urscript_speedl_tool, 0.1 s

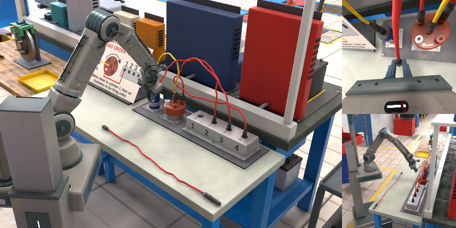R -87 851 1658, -2 89 45, 78 29 -55, 16. Base. Camera 983, 1 49 87, 100 -1 0

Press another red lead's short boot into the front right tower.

speedl(in_tool([0.053, 0.120, -0.048, 0.00, 0.57, -0.92]), a=5)
rq_move(254)
set_base([0.000, 0.000, 0.00])
